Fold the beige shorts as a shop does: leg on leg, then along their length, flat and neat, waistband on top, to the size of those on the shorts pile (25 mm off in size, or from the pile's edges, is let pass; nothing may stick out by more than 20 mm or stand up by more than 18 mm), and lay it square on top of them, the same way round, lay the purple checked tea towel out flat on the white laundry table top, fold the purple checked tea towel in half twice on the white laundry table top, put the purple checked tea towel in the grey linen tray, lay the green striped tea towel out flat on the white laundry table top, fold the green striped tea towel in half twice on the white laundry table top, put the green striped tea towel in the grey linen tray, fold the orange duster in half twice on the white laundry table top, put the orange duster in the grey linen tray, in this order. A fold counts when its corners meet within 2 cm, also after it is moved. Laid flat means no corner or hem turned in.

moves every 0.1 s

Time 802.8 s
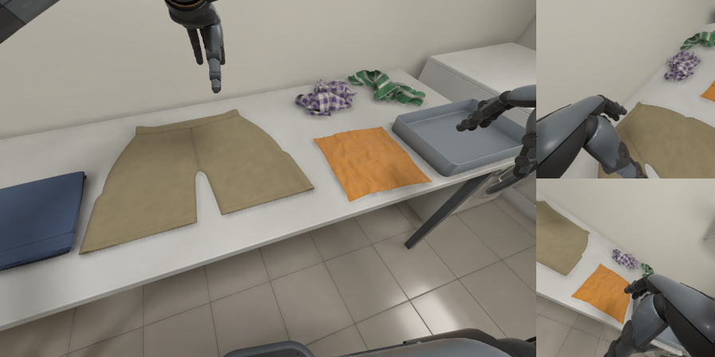C549 R598568327500600499486501599096t517487622i529606624m506607625r482607621e620583243 L475554368500600499514499401096t517513622i529394623m506393625r482393621e407529293 E492549

hold
E510500
E535501
E568502
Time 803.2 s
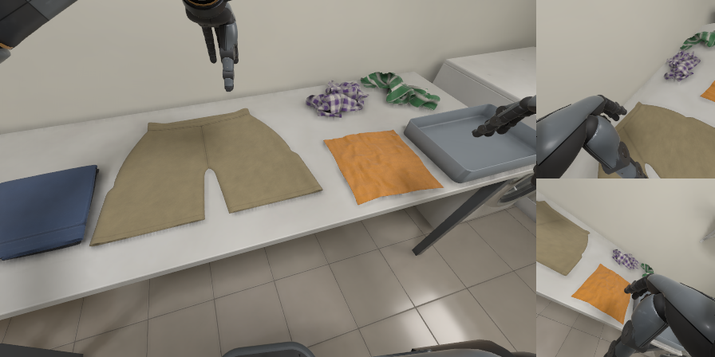C549 R605568319500600499495501600096t517487622i529606624m506607625r482607621e621583233 L486554369500600499506499400096t517513622i529394623m506393625r482393621e412529301 E496549

E597503
E610503
E605503
E581502
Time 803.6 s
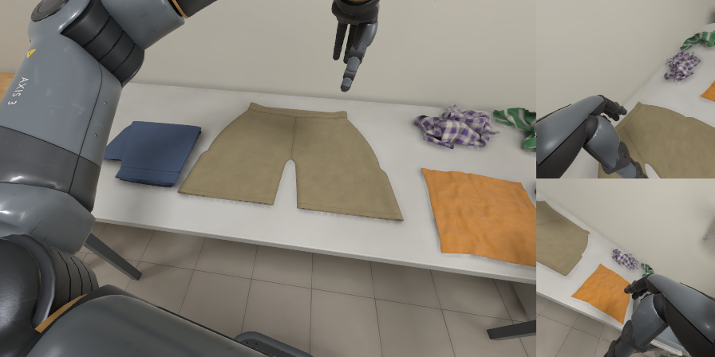C550 R633568264499600500539501592096t517487622i529606624m506607625r482607621e610583181 L547554362500600499462499408096t517513622i529394623m506393625r482393621e451529332 E522550

hold
hold
hold
hold
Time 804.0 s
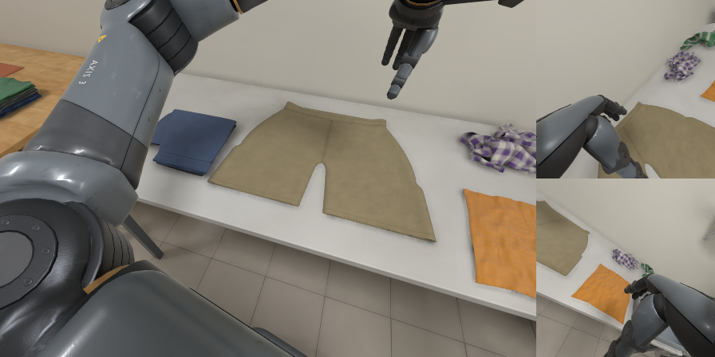C550 R635568249499600500549501587096t517487622i529606624m506607625r482607621e603583169 L562554355500600499452499412096t517513622i529394623m506393625r482393621e463529337 E529550

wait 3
E494505
E474521
E446544
E423562
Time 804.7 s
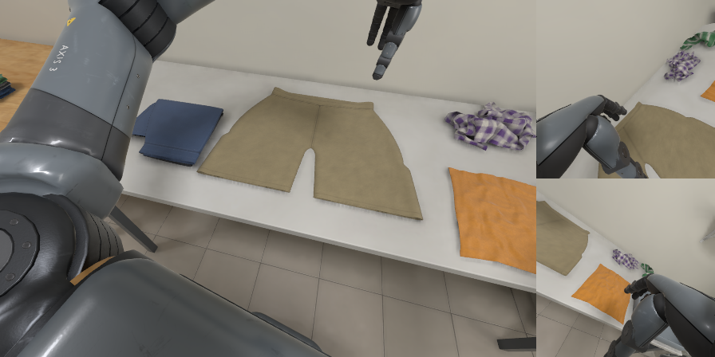C555 R633566263499600500540501591096t517487622i529606624m506607625r482607621e609582180 L550553362500600499460499408096t517513622i529394623m506393625r482393621e453527334 E523555

E419565
E438549
hold
hold
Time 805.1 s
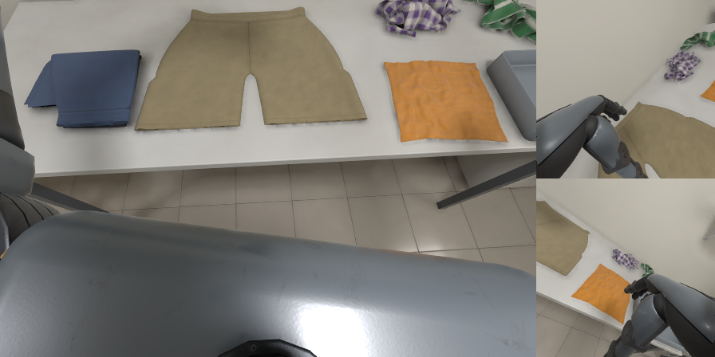C568 R619563303499600500513501599096t517487622i529606624m506607625r482607621e619578216 L511549374500600499488499401096t517513622i529394623m506393625r482393621e426524320 E507568

hold
hold
hold
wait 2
B500500503
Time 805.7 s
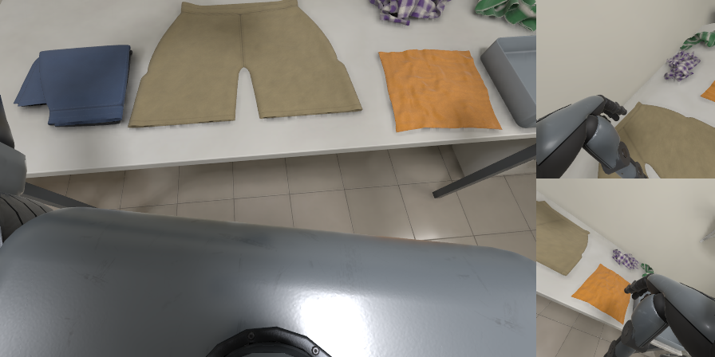C569 R618563305499600500511501599096t517487622i529606624m506607625r482607621e619578219 L509549375500600499490499401096t517513622i529394623m506393625r482393621e425524319 E506569

B500500512
B500500526
L498500500 B500500539
R498499501 B500500550
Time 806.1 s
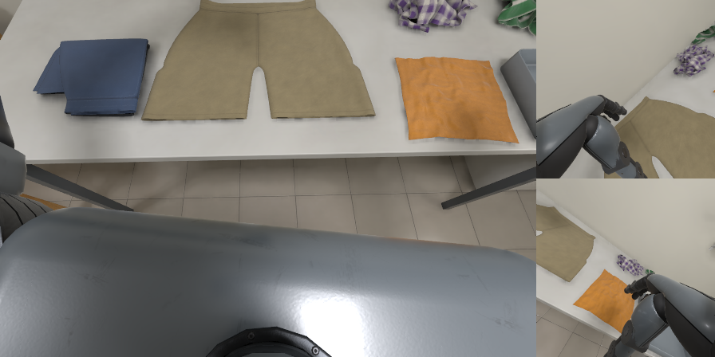C569 R618563305499600500511500599096t517487622i529606624m506607625r482607621e619578216 L509549375500600499490499401096t517513622i529394623m506393625r482393621e426524321 E506569

R497499501 L497500501 B500500558
R498500501 B500500565
B500500570
L499500499 B500500574
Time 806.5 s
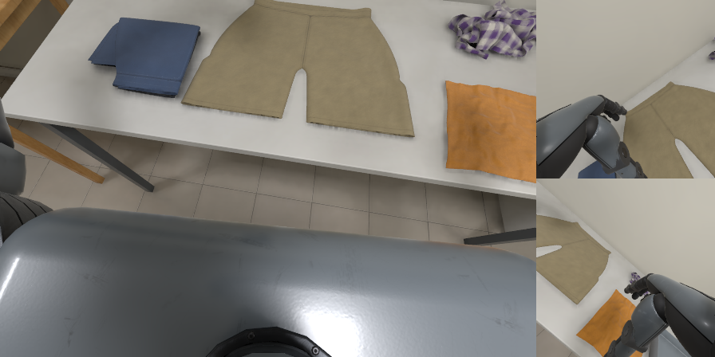C569 R618563306499600499511501599096t517487622i529606624m506607625r482607621e619578215 L508549375500600499490499401096t517513622i529394623m506393625r482393621e427524321 E506569

B500500576
B500500576
B500500573
B500500569
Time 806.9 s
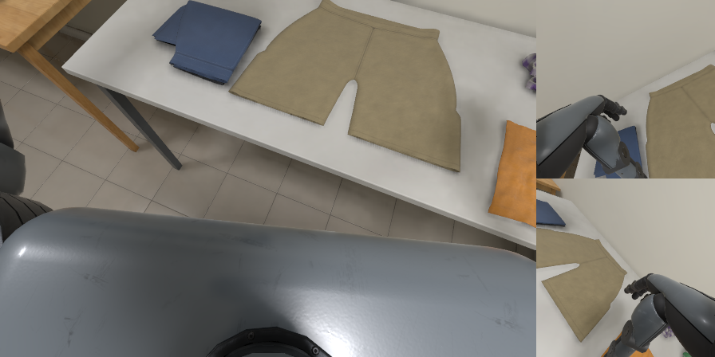C569 R618563306499600499511501599096t517487622i529606624m506607625r482607621e619578215 L508549375500600499490499401096t517513622i529394623m506393625r482393621e427524321 E506569

B500500562
B500500554
B500500544
R501500499 L501499500 B500500533
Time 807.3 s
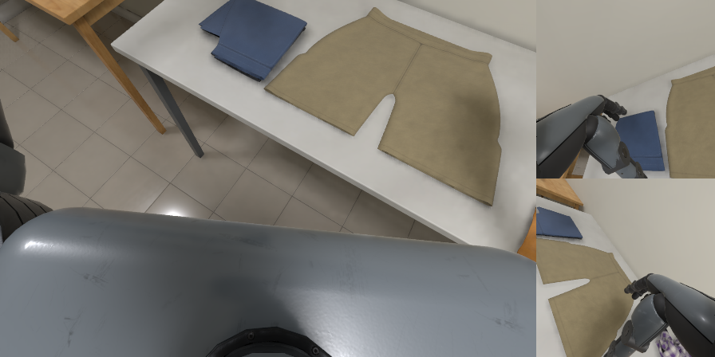C569 R618563306500600499511501599096t517487622i529606623m506607625r482607621e620578219 L508549375500600499490499401096t517513622i529394623m506393625r482393621e424524319 E506569

L502500500 B500500521
B500500510
R502500499 L502500499 B506500502
B518500499
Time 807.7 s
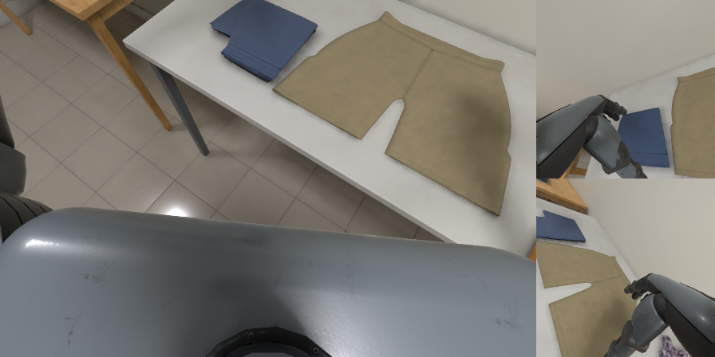C569 R618562306500600500511500599096t517487622i529606623m506607625r482607621e620578219 L509548375500600500490500401096t517513622i529394623m506393625r482393621e425524319 E506569

B532500498
B543500499
B553500499
L500501503 B558500499
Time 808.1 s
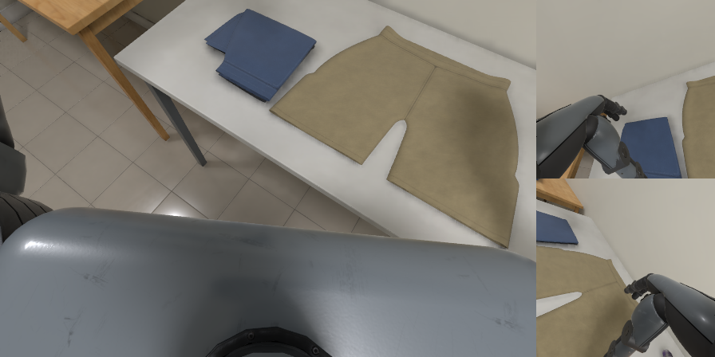C569 R618563306499600500511500599096t517487622i529606623m506607625r482607621e620578219 L509549375500600499490499401096t517513622i529394623m506393625r482393621e425524319 E506569

R500500500 B559500499
B556500499
B551500500
B540500500
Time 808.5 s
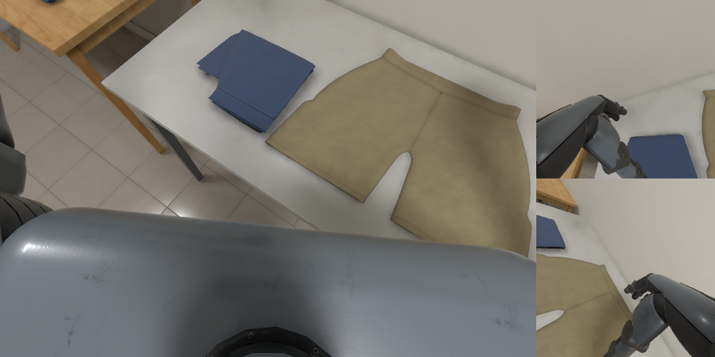C569 R618563305499600499511501599096t517487622i529606623m506607625r482607621e619578216 L509549375500600499490499401096t517513622i529394623m506393625r482393621e425523316 E506569

B527500500
B514500499
B503500497
B499500490
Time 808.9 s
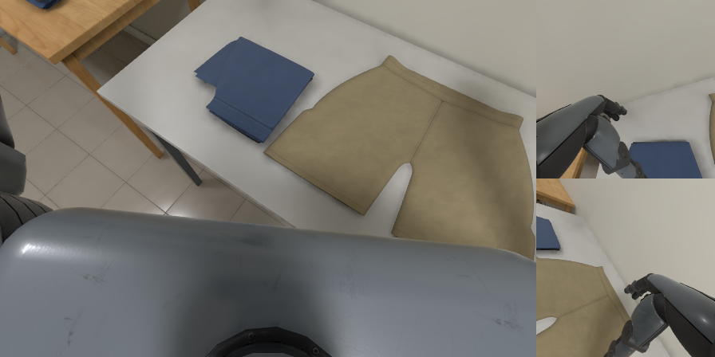C569 R618563305499600499511501599096t517487622i529606623m506607625r482607621e620578219 L509549375500600499490499401096t517513622i529394623m506393625r482393621e425524319 E506569

B499500480
L501501501 B500500469
B500500461
L502500500 B500500453
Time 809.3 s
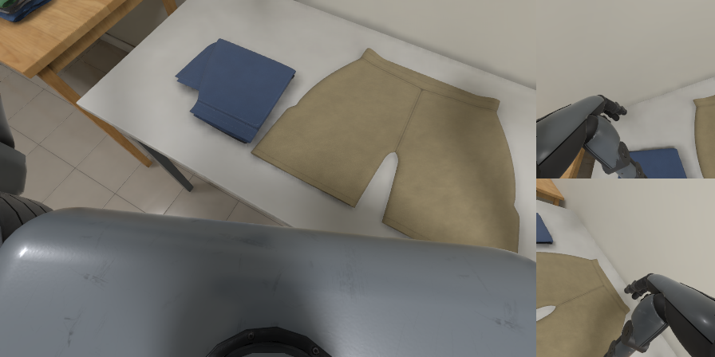C569 R618563305500600499511501599096t517487622i529606623m506607625r482607621e620578220 L509549375500600499490499401096t517513622i529394623m506393625r482393621e423524317 E506569

R501499497 B500500446
B500500440
L501500499 B500500434
B500500429
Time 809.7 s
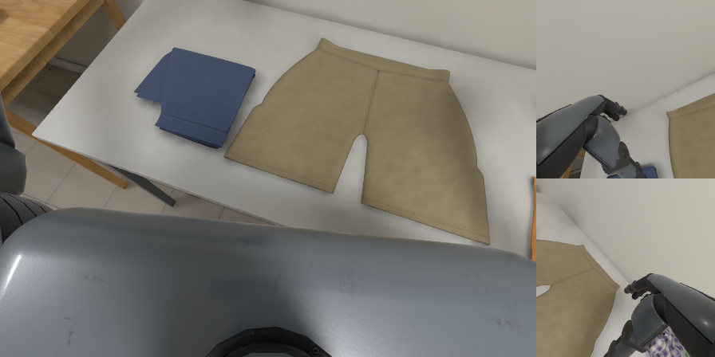C569 R618563305499600499511501599096t517487622i529606623m506607625r482607621e620578222 L509549375500600499490499401096t517513622i529394623m506393625r482393621e423523317 E506569

L501500500 B500500424
R501500499 B500500422
B500500419
B500500418
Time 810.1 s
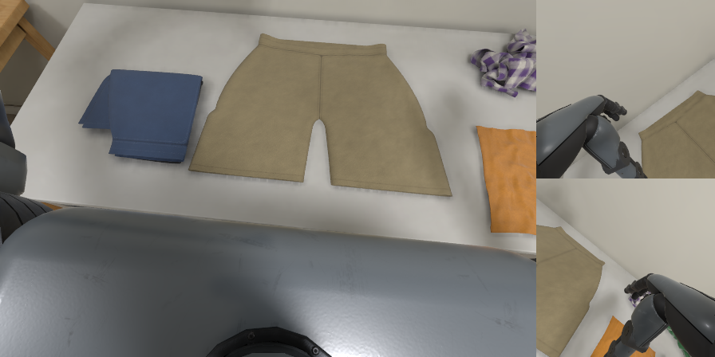C569 R618563305499600499511501599096t517487622i529606623m506607625r482607621e619578222 L509549375500600499490499401096t517513622i529394623m506393625r482393621e422523317 E506569

B500500420
B500500420
B500500423
B500500427
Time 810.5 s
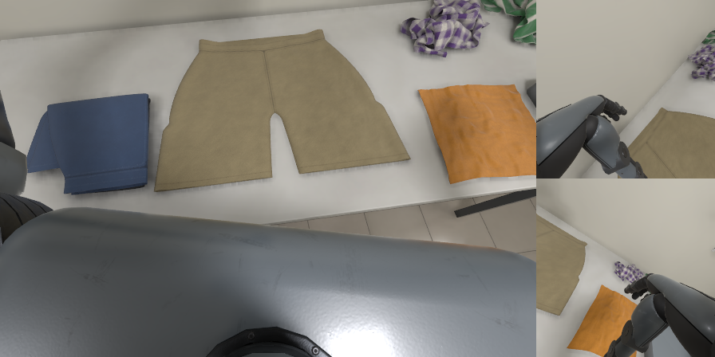C569 R618563305499600499511501599096t517487622i529606623m506607625r482607621e619578222 L509549375500600499490499401096t517513622i529394623m506393625r482393621e423523317 E506569

B500500432
R499500500 B500500438
B500500444
B500500452
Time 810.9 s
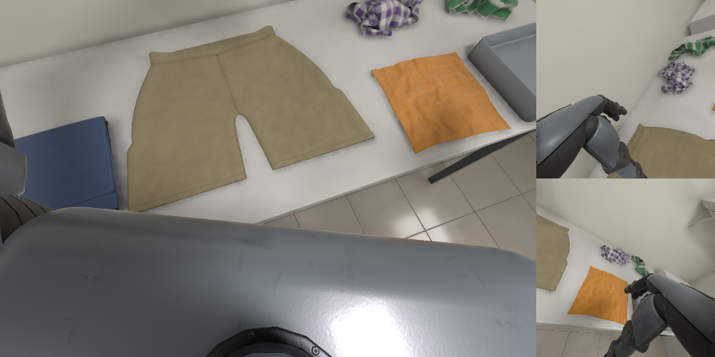C569 R618563305499600500511501599096t517487622i529606623m506607625r482607621e619578221 L509549375500600499490499401096t517513622i529394623m506393625r482393621e424523318 E506569

L498500500 B500500460
B500500468
R498499501 B500500477
B500500486
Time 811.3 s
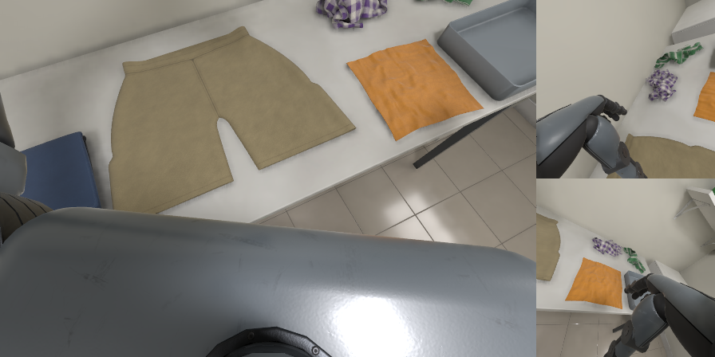C569 R618563305499600500511500599096t517487622i529606623m506607625r482607621e619578219 L509549375500600499490499401096t517513622i529394623m506393625r482393621e425523319 E506569

R499500501 L498500501
hold
hold
hold
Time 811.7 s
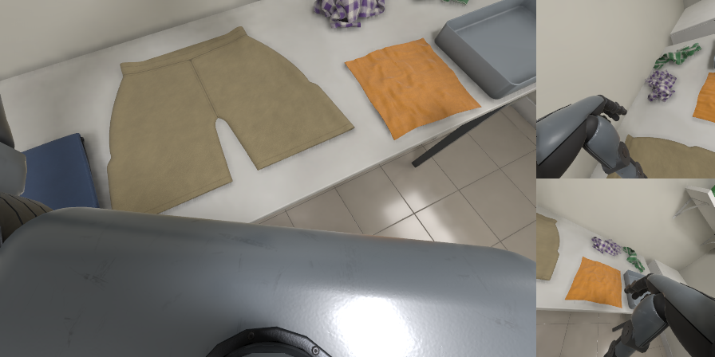C569 R618563305499600500511501599096t517487622i529606623m506607625r482607621e620578219 L509549375500600499490499401096t517513622i529394623m506393625r482393621e425524319 E506569

hold
hold
E510492
E532472
E555452
